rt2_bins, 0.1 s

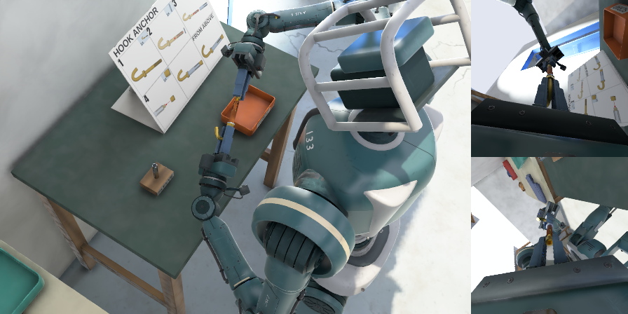R 383 -139 1022, -30 91 -29, -23 -36 -90, 14. L 354 -39 993, 30 -91 29, 61 -5 -79, 9. Base. Camera 7 586 2043, 24 -46 -85, -84 -53 6

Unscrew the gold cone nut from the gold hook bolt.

0 128 128 128 140 87 140 255 128 128 128 117 159 117 254 128 128 128
